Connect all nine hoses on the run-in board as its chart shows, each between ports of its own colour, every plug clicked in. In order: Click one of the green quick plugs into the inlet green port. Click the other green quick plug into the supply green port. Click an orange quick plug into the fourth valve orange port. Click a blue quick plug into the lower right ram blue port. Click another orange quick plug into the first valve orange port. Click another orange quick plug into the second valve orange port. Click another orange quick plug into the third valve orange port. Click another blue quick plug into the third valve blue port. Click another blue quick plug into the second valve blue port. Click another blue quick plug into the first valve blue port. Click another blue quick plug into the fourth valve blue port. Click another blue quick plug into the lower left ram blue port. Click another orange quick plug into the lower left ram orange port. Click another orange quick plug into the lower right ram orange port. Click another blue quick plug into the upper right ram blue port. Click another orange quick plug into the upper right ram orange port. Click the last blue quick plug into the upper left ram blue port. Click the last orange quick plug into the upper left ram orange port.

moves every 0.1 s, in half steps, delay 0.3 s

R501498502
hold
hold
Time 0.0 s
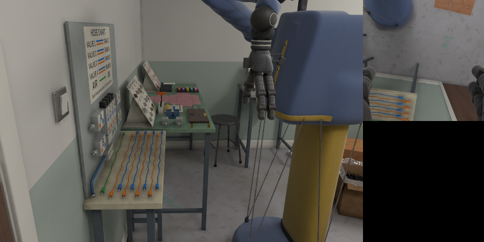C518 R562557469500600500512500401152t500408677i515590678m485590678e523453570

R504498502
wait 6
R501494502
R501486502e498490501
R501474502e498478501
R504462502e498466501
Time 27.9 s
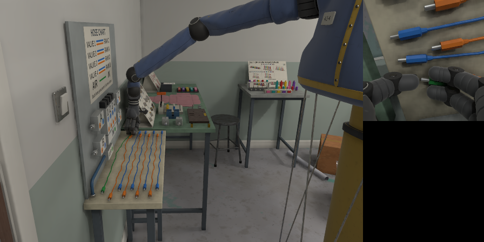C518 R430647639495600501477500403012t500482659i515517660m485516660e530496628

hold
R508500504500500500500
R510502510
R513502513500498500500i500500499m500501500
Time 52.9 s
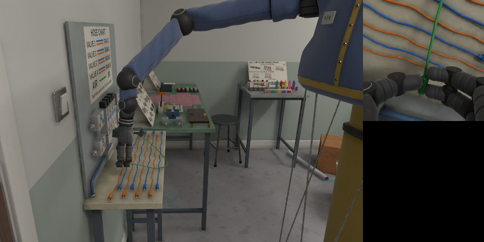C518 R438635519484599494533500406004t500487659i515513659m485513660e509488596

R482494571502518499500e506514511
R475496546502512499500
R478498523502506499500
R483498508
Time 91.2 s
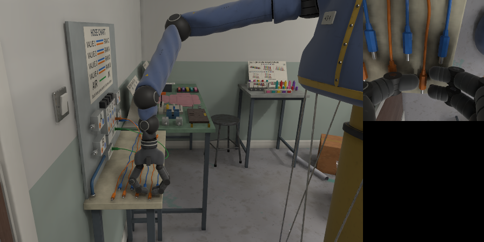C518 R472645477501598483600500503013t500482659i515517660m485517660e503495574

hold
hold
hold
hold
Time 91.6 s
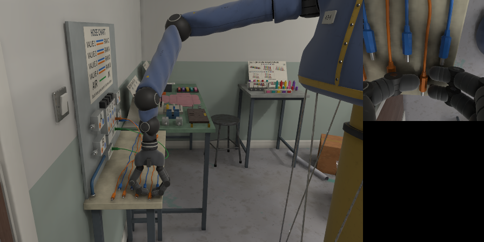C518 R472646477500598483600501503012t500482658i515517660m485517660e503495574

hold
R503506500
R504512502t500504500i500496500m500496500
R504512502t500505500i500495500m500495500
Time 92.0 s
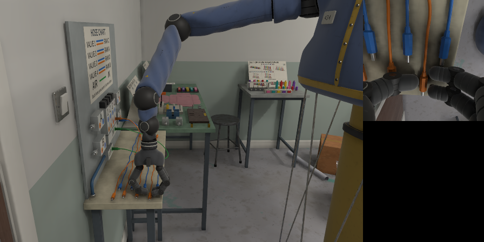C518 R472646477501598483600500503013t500481658i515517660m485517660e503495574

R504512502i500495500
Rt500498501i500495500m500495500
Ri500496501m500500501
Ri500496501
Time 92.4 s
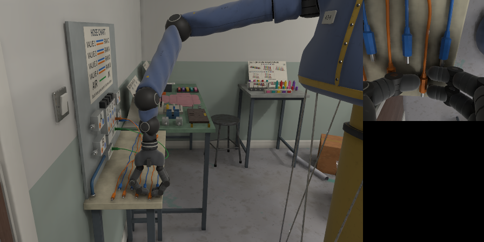C518 R472647477500598482600501503007t500485658i515514660m485515660e503495574

Ri500496501m500502500
Ri500496501
R503504500t500504498i500499499m500496498
R503494500
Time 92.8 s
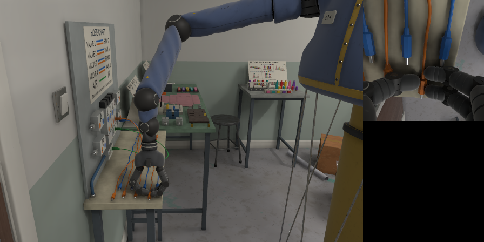C518 R472647477501598483600500503006t500483658i515509659m485513660e503496574

R502482499
R503472497t500503499
R505470496t500503499i500498499
R503468497t500504499m500497499
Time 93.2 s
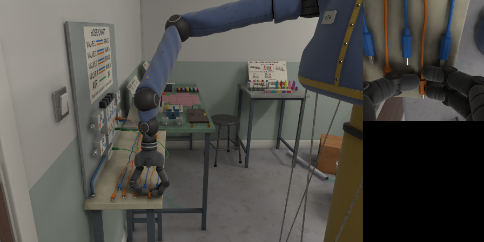C518 R472647477501598483600500503004t500484658i515509659m485513660e503495574

R503470497t500504498i500497499m500496498
R503480497t500505498m500495498
Ri500496498
R502500499t500506497m500494497
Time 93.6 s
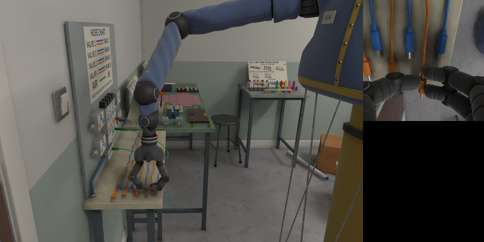C518 R472640477500598482600500503003t500485658i515509660m485513660e503491576

Ri500495497
R502498499501502502500
R501492502501506502500t500507496i500494497m500493496
R499482506500510500500
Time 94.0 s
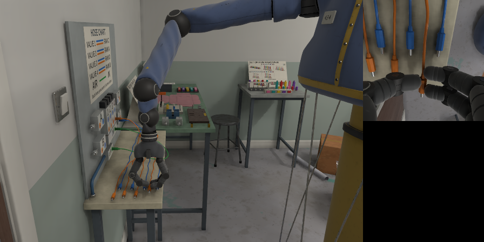C518 R472639477501598483600500503003t500485658i515509660m485513660e502491576

R497468512500518500500
R494454518500524500500t500509495i500493496m500492496
R492442522500532500500e508480535
R487434526500538500500t500510495i500492496m500491496
